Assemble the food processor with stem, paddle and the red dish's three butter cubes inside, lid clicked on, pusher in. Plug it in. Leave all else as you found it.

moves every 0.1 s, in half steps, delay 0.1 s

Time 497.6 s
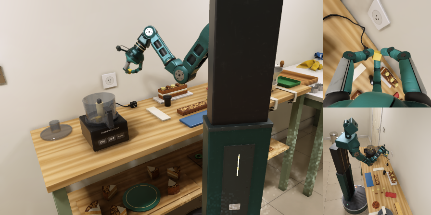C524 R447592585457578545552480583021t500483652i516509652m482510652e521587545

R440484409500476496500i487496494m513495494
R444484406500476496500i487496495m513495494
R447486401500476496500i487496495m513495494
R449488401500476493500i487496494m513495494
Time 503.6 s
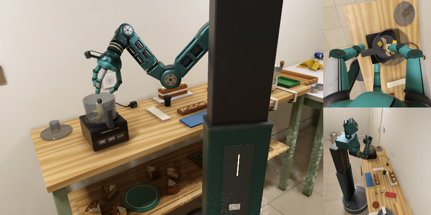C524 R435586499459591495512511599066t500459653i535520652m465520653e506583518

B500500499
B500500494
B501500485
B501500475
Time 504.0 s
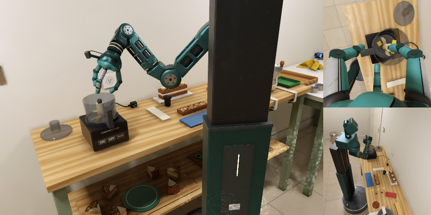C524 R435586500459591495513511598066t500459653i535520652m465520653e506583518

B501500466
B501500457
R501500503 B502500448
B502500441
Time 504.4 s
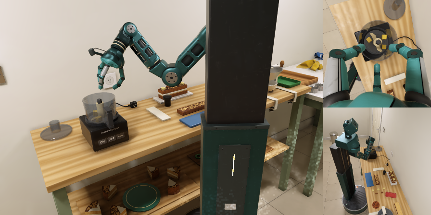C524 R436586515459591500524511596066t500459653i535520652m465520653e509583524

B501500435
B501500429
B502500423
R502498501 B502500419
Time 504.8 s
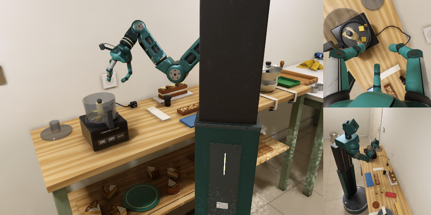C524 R442586541459591508542511590066t500459653i535520652m465520653e515583535

B502500418
B502500416
B502499415
R501500498500502500500 B501499416
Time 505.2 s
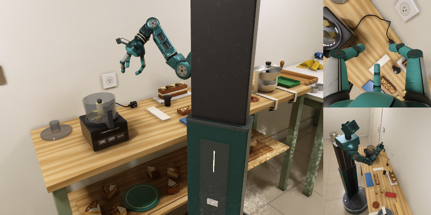C524 R457586570463591517563511577066t500459653i535520652m465520653e526583547

B501499418
B501499420
B502499424
B501499429
